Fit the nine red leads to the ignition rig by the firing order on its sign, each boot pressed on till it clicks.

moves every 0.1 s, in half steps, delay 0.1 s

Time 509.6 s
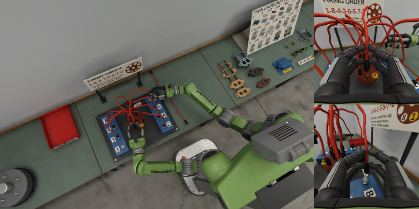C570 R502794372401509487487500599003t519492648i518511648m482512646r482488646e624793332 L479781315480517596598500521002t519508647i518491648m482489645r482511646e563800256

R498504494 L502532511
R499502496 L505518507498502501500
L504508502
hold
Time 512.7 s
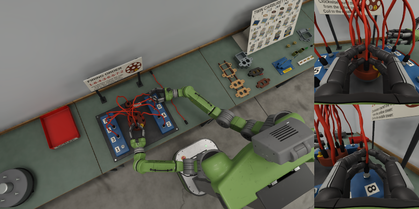C570 R501804370401507486486499599002t519493648i518511647m482511646r482489645e624796332 L479798317482516597598501518001t519508647i518491648m482489645r482511646e566804257

R502546499t500539471i500449456m500455463r500545464 L501536494
R501544497t500536475i500452463m500459470r500541470 L501530497
R502544499t500532479i500456469m500463475r500537475 L501530497
Rt500529483i500461475m500468480r500533480 L499530498m500547462
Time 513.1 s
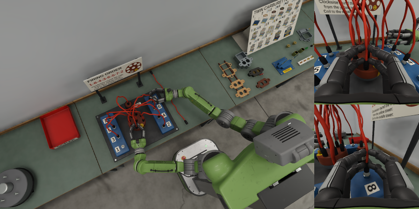C570 R501805370401505487487499599002t519493647i518511647m482510645r482489645e623796332 L479800317482514597598501518001t519507646i518491647m482489645r482510646e566805257

Rt500525486i500466480m500473485r500528485
Rt500521489i500471485m500478489r500522489
Rt500517492i500477489m500484493r500516493
R501540497t500512495i500484493m500491496r500510496 L499528498
R501524497t500510496i500487495m500494498r500507497 L499518498
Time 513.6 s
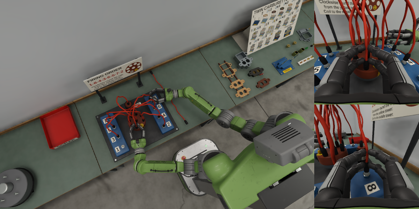C570 R502805370401505487487499599002t519492648i518511648m482510646r482488646e623796332 L479800317482514597598501518001t519507646i518491647m482489645r482511646e566805257

R499508498 L501506497
R499498498 L501498497
R501492497 L501494497
R501492497
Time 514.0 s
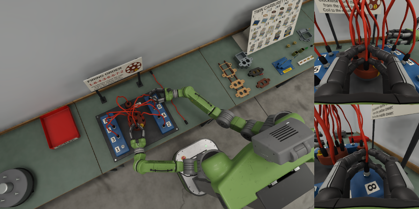C570 R502805370401508486486500599003t519492648i518511648m482511646r482488646e624796332 L479799317482516597598500518001t519507646i518491647m482490645r482511646e566804257

R502492499 L502494496
hold
hold
Rt500508496i500489495m500495498r500506498 Lt500467476i500548460m500543467r500456466
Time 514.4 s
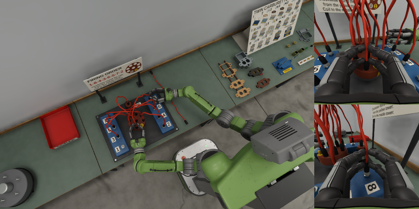C570 R501805370401509486486500599003t519492648i518511648m482511646r482488646e624796331 L479799317482517597598499518001t519507646i518491647m482490645r482511646e566804257

R502496499t500501497i500497497m500500499r500501499 L502496496t500483489i500529481m500526485r500473484
R502498499t500492499i500505499m500506501r500495501 Lt500503498i500502496m500501498r500498498
Rt500490499i500508499m500508501r500493501 L502498496t499511500i500490499m500491501r500508501
R506500498t500490500i500509500m500508501r500493501 L504498495t499512501i500488500m500490501r500509500
R514504500t500495499i500506500m500505500 L504498492t500511502i500488502m500491502r500508501
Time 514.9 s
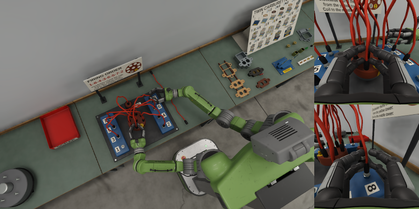C570 R501804370401509486486500599012t519486647i518514646m482515646r482485646e624796332 L479799317482517597598500518005t519511645i518490645m482487645r482513646e566804257

R526500502t500498500i500502500m500502500r500498500 L505500487t500503501i500495501m500496501r500504500
R534494504 L505498479m500500501r500500501
R547488505 L507492468t500498500i500501500m500501500r500499500
R558478507t500501500 L511488459
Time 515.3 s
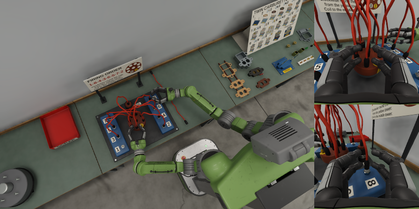C570 R506804371401509487486500599023t519480646i518519646m482519646r482481647e628797330 L479799314482517597598500518024t518520647i518480647m482480647r482520647e566804256

R569472509500500500500 L512482451500502500500
R577468513 L513476448
R584468518500502500500 L512474451
R591470520499504498500 L510478457
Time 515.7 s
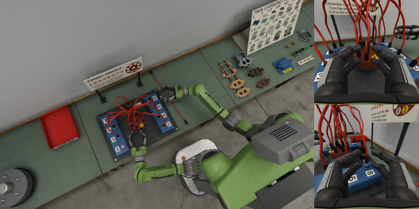C570 R520799373401509487487500599022t519481647i518519646m482520647r482481647e637799327 L482795303482517597598500518023t518519647i518481646m482480647r482519647e566803256

R598472523501504497500 L507482468
R601474528501504497500 L505488479
R603476531499504498500 L502492489
R602478530499504498500 L502496496
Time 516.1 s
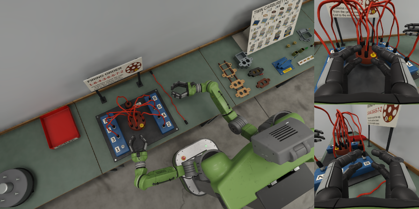C570 R541792379401511491491500600022t519481647i518519646m482520647r482481647e647801323 L483792296483517597598500518023t518519647i518481646m482480647r482519647e565802255

R602478530501504497500
R602476530501504497500 L502498499
R604476528501506497500 L502498499
R602478530501506497500
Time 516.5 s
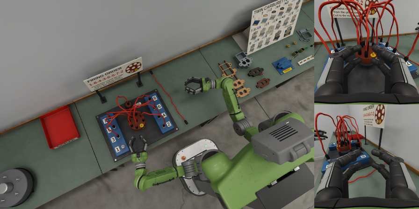C570 R564787385401513495495500600022t519481647i518519646m482520647r482481647e654800320 L483791296483517597598500517023t518519647i518481646m482480647r482519647e565801254

R603478531501504497500
R602476530501504497500
R602476530501504497500
R602476530499504498500
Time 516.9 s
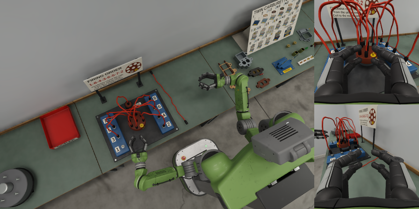C570 R586783392401515499499500600022t519481647i518519646m482520647r482481647e658798320 L483791296483517597598500517023t518519647i518481646m482480647r482519647e565801254

R593480526499504498500
R575482521501504497500
R553488514
R534492508500502500500
